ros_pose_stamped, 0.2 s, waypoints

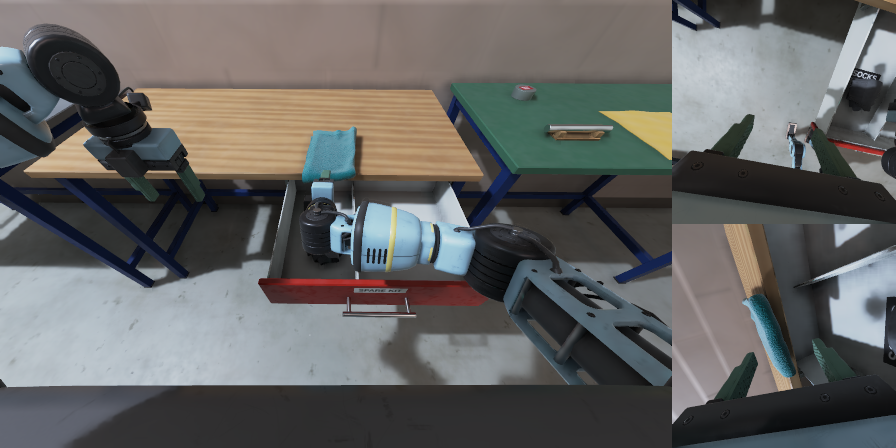R 660 25 834, 94 -4 -34, -34 2 -94, 77. L 518 308 954, 1 0 -100, -1 -100 0, 80. Base. Head 0 52. Camera 206 0 1254, 62 0 -78, 0 -100 0
right_pose: {position: {x: 0.6604, y: 0.0251, z: 0.8342}, orientation: {x: -0.566, y: 0.592, z: -0.413, w: 0.397}}
right_gripper: {position: 0.0774}
left_pose: {position: {x: 0.5176, y: 0.3081, z: 0.9544}, orientation: {x: -1.000, y: 0.003, z: -0.006, w: 0.001}}
left_gripper: {position: 0.0801}
base: {forward: 0.0000, left: 0.0000, turn_left: 0.000}
head: {pan: -0.001, tilt: 0.901}

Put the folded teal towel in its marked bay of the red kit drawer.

right_pose: {position: {x: 0.6860, y: 0.0238, z: 0.8333}, orientation: {x: -0.567, y: 0.592, z: -0.413, w: 0.397}}
left_pose: {position: {x: 0.5176, y: 0.3080, z: 0.9544}, orientation: {x: -1.000, y: 0.004, z: -0.006, w: 0.000}}
